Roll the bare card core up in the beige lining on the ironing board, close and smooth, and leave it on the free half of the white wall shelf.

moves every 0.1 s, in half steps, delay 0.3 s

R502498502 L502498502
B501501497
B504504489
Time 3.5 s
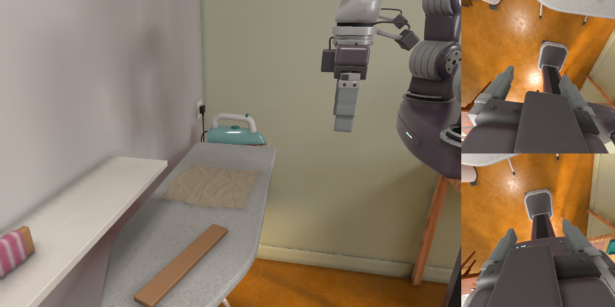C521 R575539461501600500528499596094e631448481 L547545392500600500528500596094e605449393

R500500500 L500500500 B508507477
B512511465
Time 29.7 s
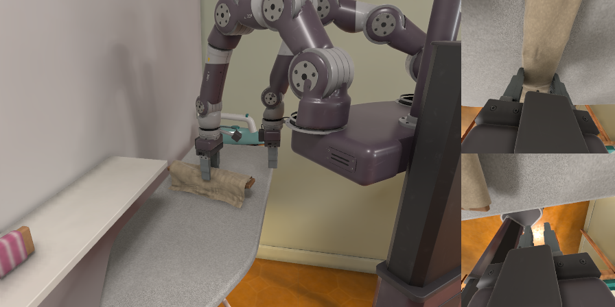C521 R535615500506600499517499598024e559495490 L482618490500600501545499589053e502497467

L493436435498536499497
L491442434498536499497
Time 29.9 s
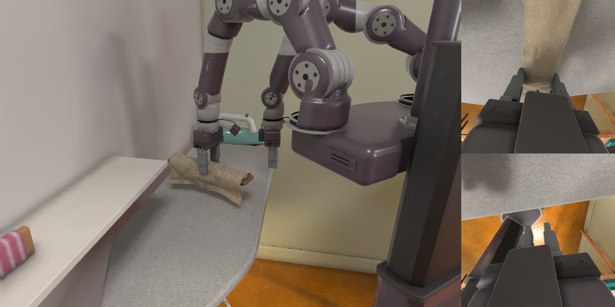C521 R535615500506600499517499598024e559495490 L481611485500600501556499583052e502490462

L489446430499538502500
L489452424499538502497
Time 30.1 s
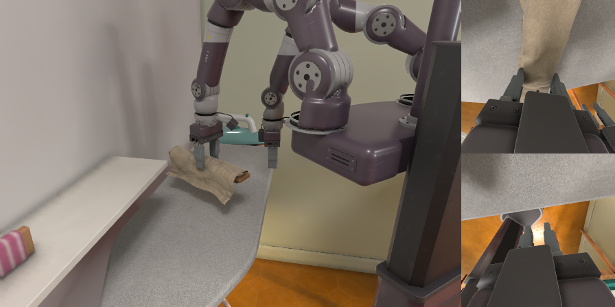C521 R534615500506600499517499598024e559495490 L480604479500600501567499574052e504484457

L488458419497538500497
L485466414498538499500
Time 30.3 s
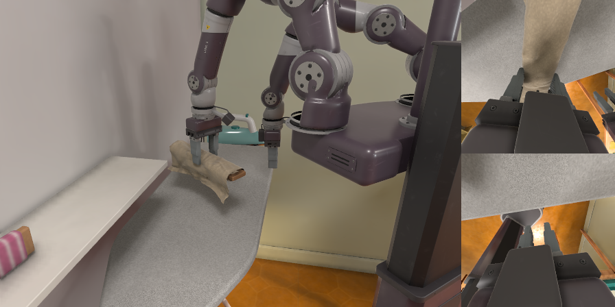C521 R535615500506600499517499598024e559495490 L479598472501600501576499565052e505478451

L483472409500538500497
L484478405499538502500
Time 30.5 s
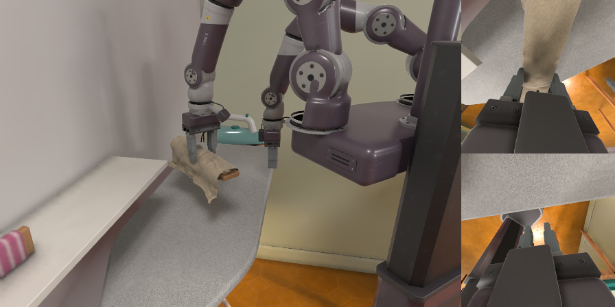C521 R535615500506600499517500598024e559495490 L477593464500600501584499554052e506474445

L484482405497538500497
L483484402497538500497
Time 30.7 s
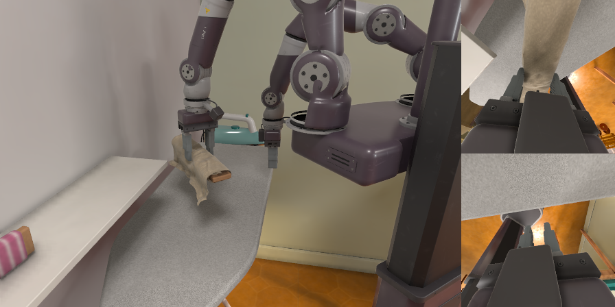C521 R535615500506600499517499598024e559495490 L475589456501600501591499542052e507471439

L482484401497538500500
L480486403499536502497
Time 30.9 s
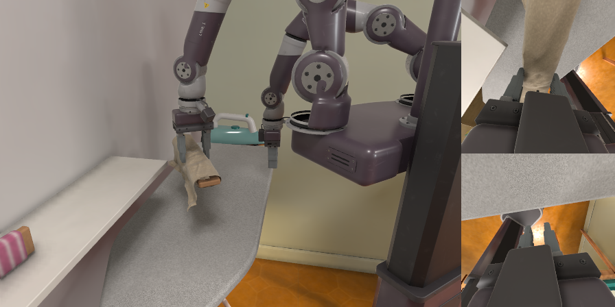C521 R534615500506600499517499598024e559495490 L473587446500600502596499529052e507469433

L476490402499536502497
L472494401497532500497
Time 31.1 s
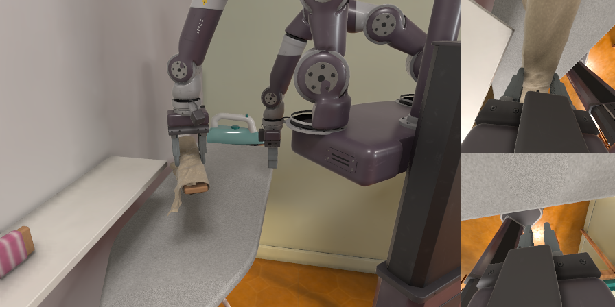C521 R535615500506600499517499598024e559495490 L471586437501600501599499516052e507468428

L466498401497528500500
L469502417497522500500
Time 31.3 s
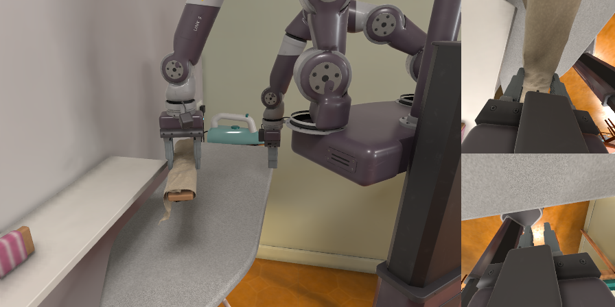C521 R535615500506600499517499598024e559495490 L469584427501600501600499503052e507468423

L476502440499516502497
L487500464
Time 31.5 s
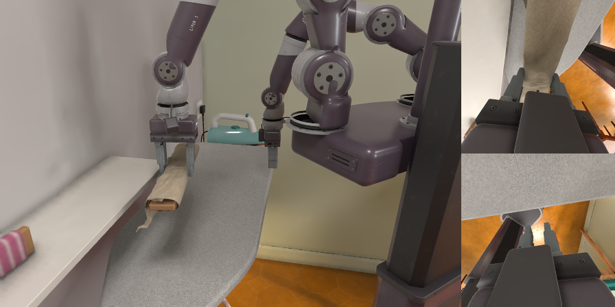C521 R535615500506600499517499598024e559495490 L466584417501600501600499491052e505468418

hold
L502498497497502500500
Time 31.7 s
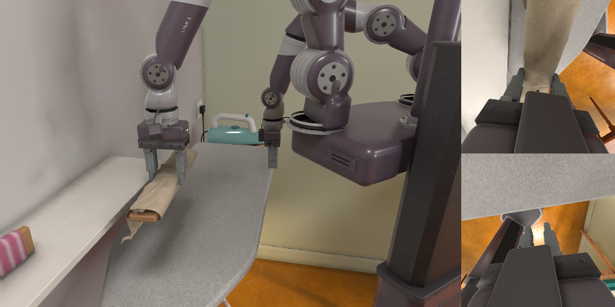C521 R534615500506600500517499598024e559495490 L462584408501600501599499483052e503470414

hold
hold
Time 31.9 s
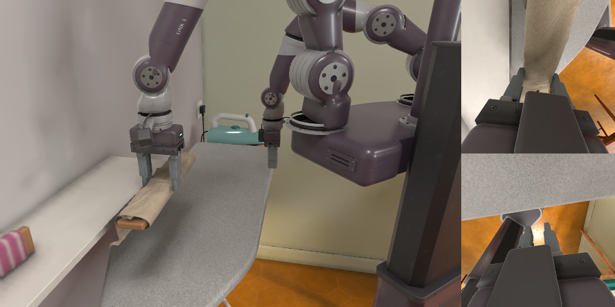C521 R534615500506600500517499598024e559495490 L461585404501600501598500480052e502471411

hold
hold
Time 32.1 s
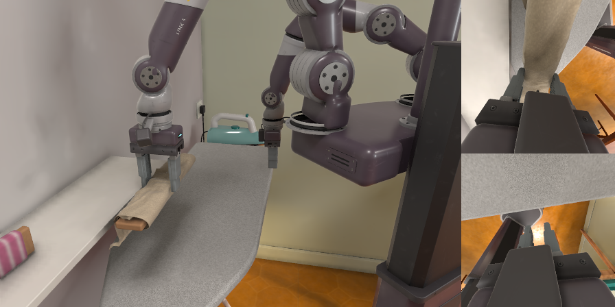C521 R535615500506600500517499598024e559495490 L461585403501600500598500479052e502471411

L503496500
hold
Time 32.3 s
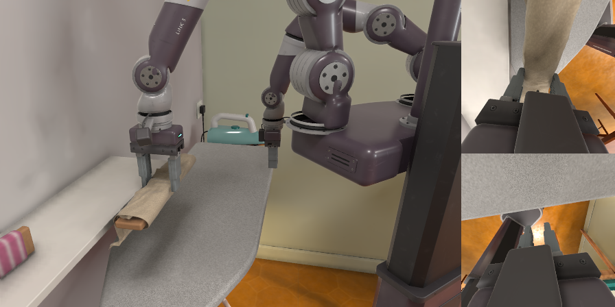C521 R535615500506600500517499598024e559495490 L461585404501600500598499479052e501471412

L497498500
L481504505
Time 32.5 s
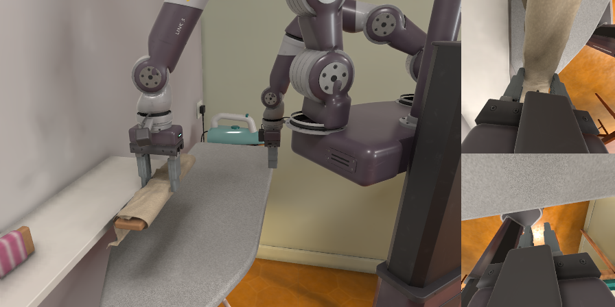C521 R534615500506600500517499598024e559495490 L460585403501600500598499479052e501471412

L463506509
L448506510
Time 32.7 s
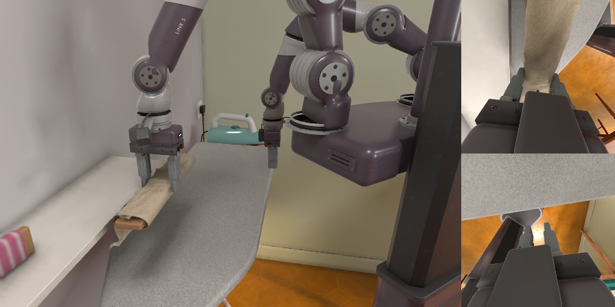C521 R535615500506600500517499598024e559495490 L460584403501600500598499479052e501471412

L443504511
L442502512
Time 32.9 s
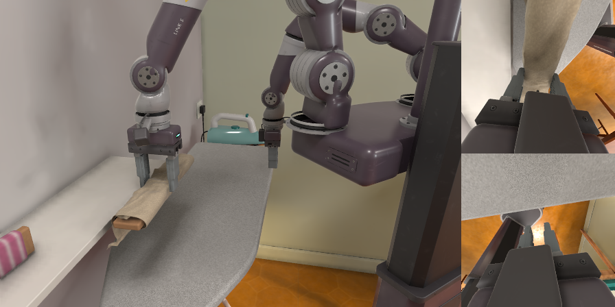C521 R535615500506600500517499598024e559495490 L459585404501600500598499479052e500471412

L443500514
L443502514
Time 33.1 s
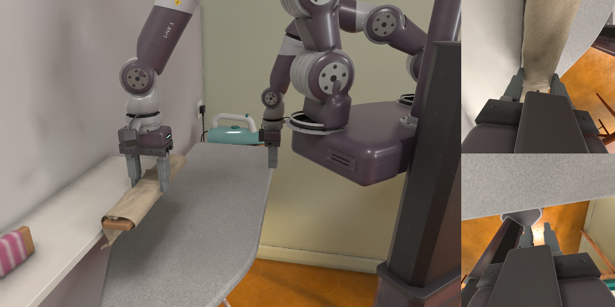C521 R535615500506600500517499598024e559495490 L453586405501600500598499479052e496474412

L444502512
L451502510
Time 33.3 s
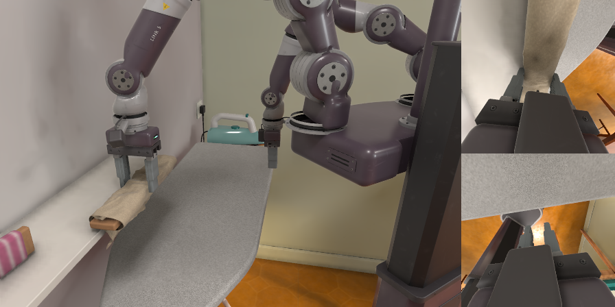C521 R534615500506600500517499598024e559495490 L447587406501600500598499479052e493476413

L461504507
L464504507
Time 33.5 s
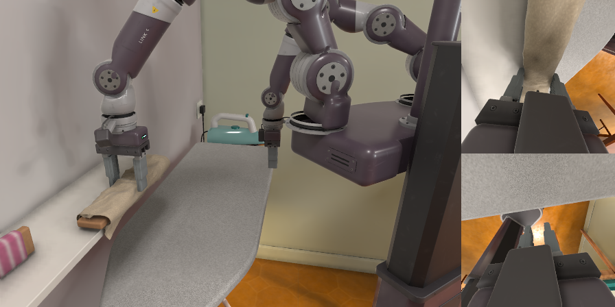C521 R535615500506600500517499598024e559495490 L441587408501600500598499479052e489479414

L467504507
L471504508
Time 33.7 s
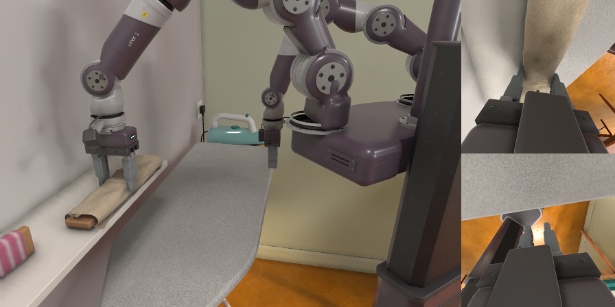C521 R534615500506600500517499598024e559495490 L435587409501600500598499479052e486482414

L476502504
L489502501
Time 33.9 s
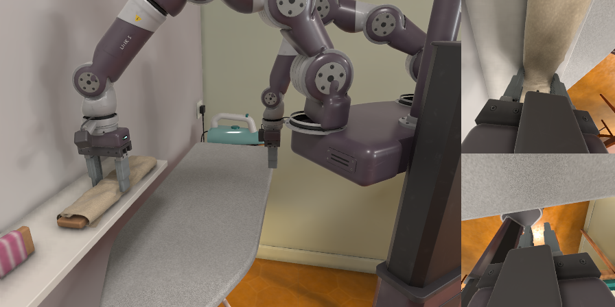C521 R534615500506600500517499598024e559495490 L431588410501600500598499479052e483484414

hold
L503500500
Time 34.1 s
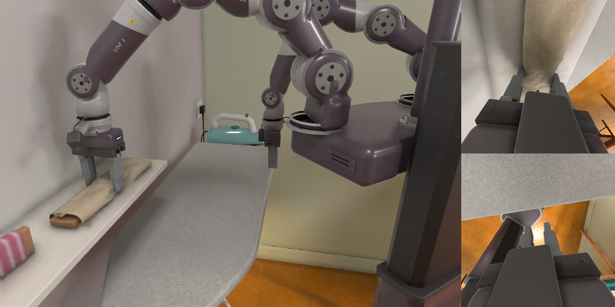C521 R535615500506600500517499598024e559495490 L428589411501600500598499479052e481487415

hold
L503500500500500500522
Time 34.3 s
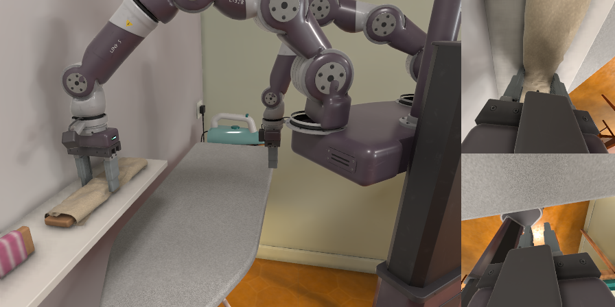C521 R535615500506600500517499598024e559495490 L426589411501600500598499479052e480488415

hold
L503496500
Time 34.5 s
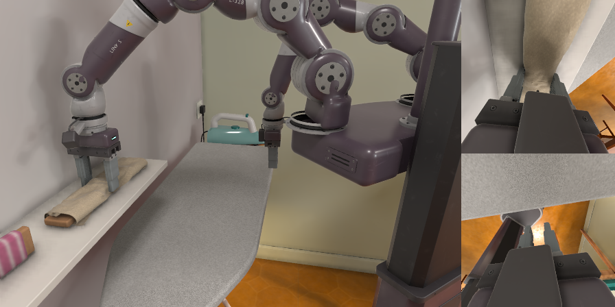C521 R535615500506600500517499598024e559495490 L426589411500600500598500479052e480488415

hold
L506486499
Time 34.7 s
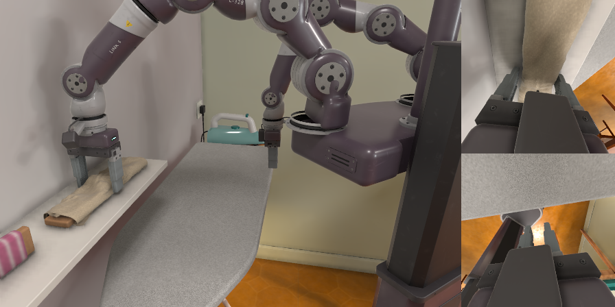C521 R534615500506600500517499598024e559495490 L426589411501600500598499479074e480488415

L507468498
L512448497502500501503
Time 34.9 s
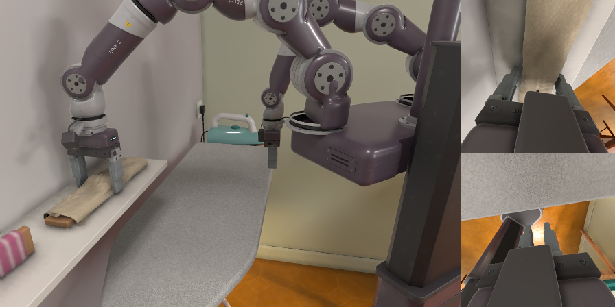C521 R534615500506600500517499598024e559495490 L425589411501600500598499479074e480488415

L528436494
L546436491500500500508
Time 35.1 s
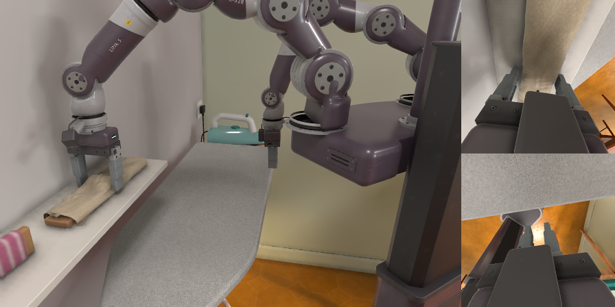C521 R534615500506600500517499598024e559495490 L426588411501600500598499479074e481487415

L568442485
L578452483501500498505
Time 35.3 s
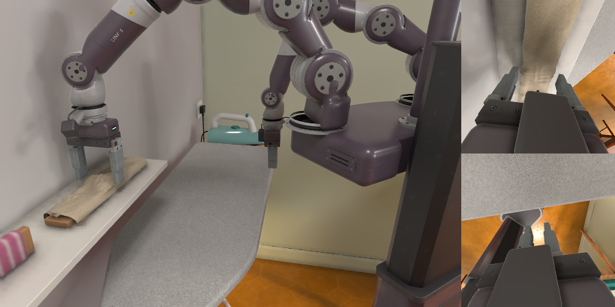C521 R534615500506600500517499598024e559495490 L427582411500600500598500479077e483484415

L568462485
L549474490
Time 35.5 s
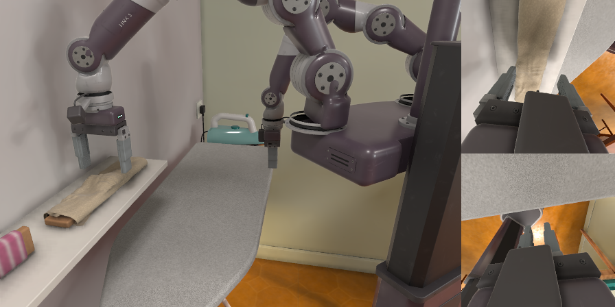C521 R534615500506600500517499598024e559495490 L432575410500600500598500479085e488478415

L525488494
hold
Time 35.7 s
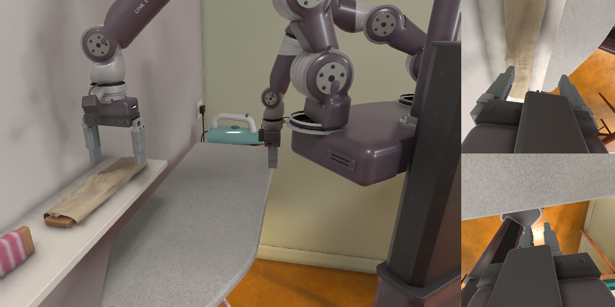C521 R535615500506600500517499598024e559495490 L440571408499600501598501479090e494472414

L503498500498500499500
hold
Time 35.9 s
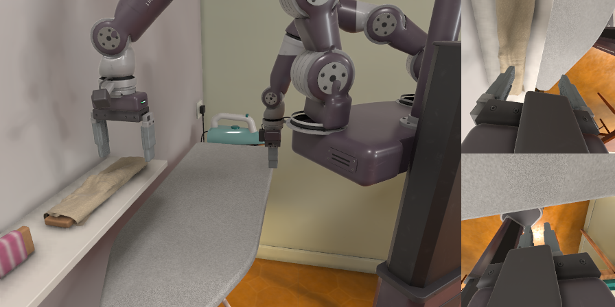C521 R535615500506600500517499598024e559495490 L444569407500600501598500479090e499469414

hold
hold
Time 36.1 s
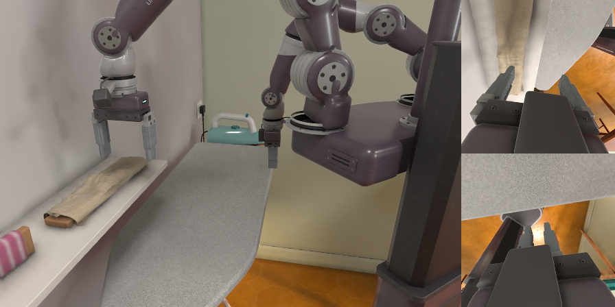C521 R534615500506600500517499598024e559495490 L444569407500600501598500479090e499468414

hold
hold
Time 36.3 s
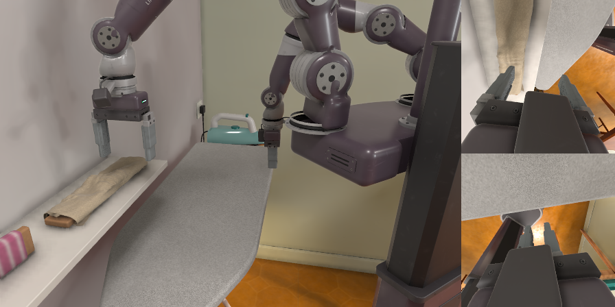C521 R534615500506600500517499598024e559495490 L444569407500600500598500479090e499468414

hold
hold
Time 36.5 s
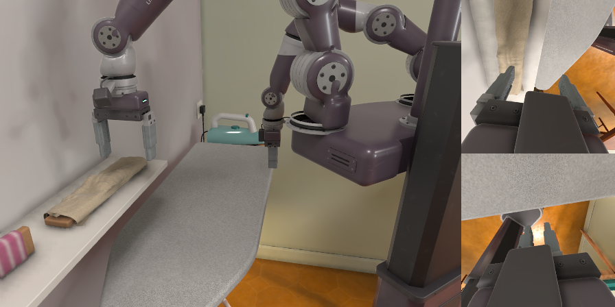C521 R535615500506600500517499598024e559495490 L444568407500600500598500479090e499468414

hold
hold
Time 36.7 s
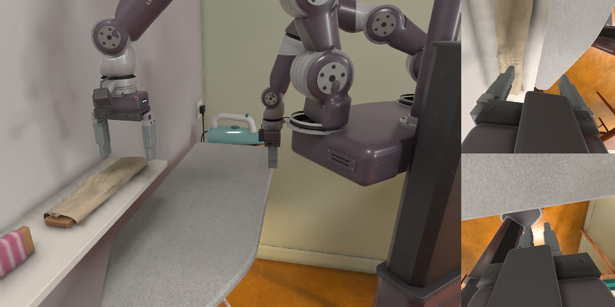C521 R535615500506600500517499598024e559495490 L444569407500600500598500479090e499468414

hold
hold
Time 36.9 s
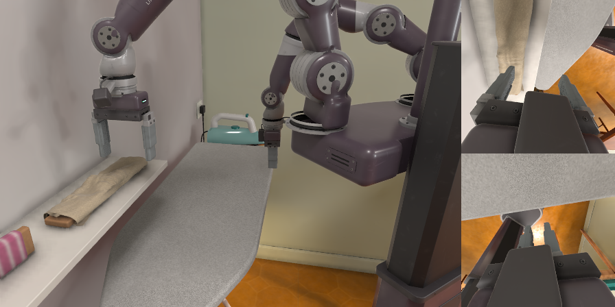C521 R534615500506600500517499598024e559495490 L444569407500600500598500479090e499468414

hold
hold
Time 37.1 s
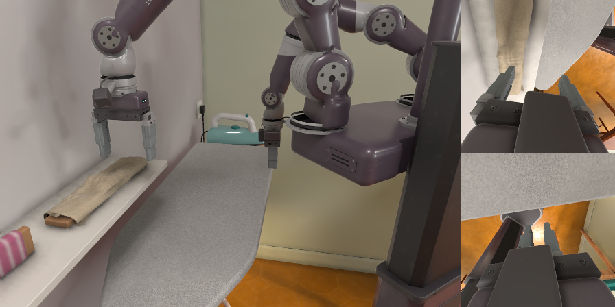C521 R535615500506600500517499598024e559495490 L444569407500600500598500479090e499468414

done
